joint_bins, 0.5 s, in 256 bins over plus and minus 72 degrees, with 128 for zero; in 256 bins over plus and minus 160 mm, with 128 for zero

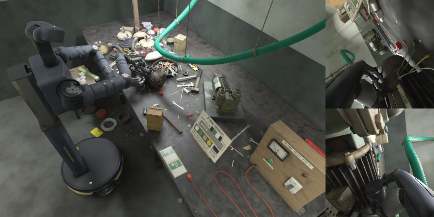R joints 76 -8 -91 66 19 -81 40, 646 93 939, 40 -52 -76, 86 50 12, 39, tips 14 18 125, 24 72 126, 6 71 125, -10 44 56, -22 42 51. L joints 70 23 -118 99 -34 -73 35, 607 50 889, 93 36 -7, -36 93 -3, 12, tips 13 -31 123, 23 -62 126, 5 -55 123, -10 -43 56, -22 -42 51. Torso joints 691. Base. Camera 34 -1117 1932, 37 57 -73, 83 -55 0

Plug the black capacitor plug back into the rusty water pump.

128 128 128 129 128 127 128 63 128 128 128 128 128 128 128 128 128 128 128 128 128 128 128 130 129 129 131 131 128 123 0 128 128 128 128 128 128 128 128 128 128 128 128 128 128 128 128 128 128 128
